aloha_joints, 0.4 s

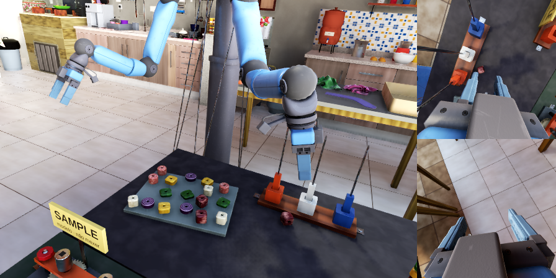R joints 0 17 99 0 -81 0, 651 -215 188, 58 0 -82, 0 -100 0, 94. L joints 49 41 65 -14 -101 65, 434 706 191, -13 23 -97, 89 46 -1, 38. Torso joints 698. Base. Camera 1034 889 536, -69 -58 -43, -66 75 6
[0.856, 0.723, 1.127, -0.251, -1.755, 1.131, 0.40, 0.000, 0.293, 1.729, 0.003, -1.407, 0.002, 1.00, 0.698, 0.000, 0.000, 0.000]

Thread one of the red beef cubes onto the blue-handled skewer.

[0.812, 0.735, 0.993, -0.356, -1.725, 1.467, 0.40, 0.000, 0.293, 1.729, 0.003, -1.407, 0.002, 1.00, 0.698, 0.000, 0.000, 0.000]
